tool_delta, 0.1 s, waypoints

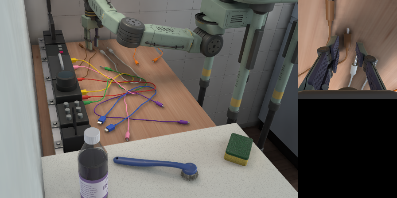R -231 683 1465, 0 100 0, 73 0 68, 31. Base. Camera 714, 4 56 83, 100 -7 0

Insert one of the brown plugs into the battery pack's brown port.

R500500510500500501500 B500500500
